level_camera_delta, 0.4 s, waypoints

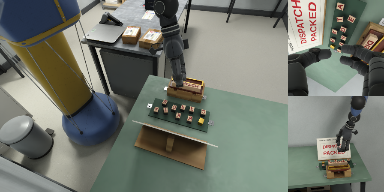R 117 432 423, 22 89 -39, 17 36 92, 20, tips 0 -22 159, 15 20 160, -15 20 160. Base. Camera 589, -4 76 64, 100 5 0

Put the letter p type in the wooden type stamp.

R510504493518575466501t500499499i500500500m500500500 B500500500
